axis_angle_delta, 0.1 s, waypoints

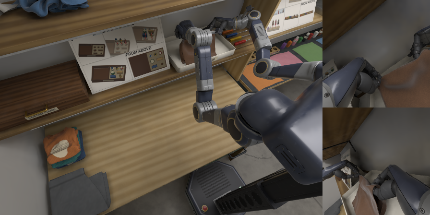R 653 -64 501, -23 89 -39, 93 32 19, 0, tips 15 35 124, 21 48 125, 5 47 126, -12 47 121, -28 103 103. L 663 81 520, 49 -12 -87, -86 11 -50, 0, tips 16 -38 122, 22 -48 125, 3 -46 125, -13 -47 122, -28 -49 109. Base. Camera -13 519 1063, 50 -22 -84, -42 -91 -1

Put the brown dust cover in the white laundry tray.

right position: 0.6 0.1 -0.8; rotation: -0.75 -0.65 0.12 5.0; gripper: 0.0; thumb: 0.5 3.7 -1.9; index: -0.2 -2.1 -1.1; middle: 0.0 -1.1 -0.7; ring: 0.0 0.0 0.0
left position: 0.9 0.0 -1.2; thumb: 0.3 -2.8 -1.5; index: -0.3 2.1 -1.1; middle: 0.3 0.8 -0.5; ring: 0.0 0.0 0.0; little: 0.0 0.0 0.0
base: 0.1 -0.1 0.0
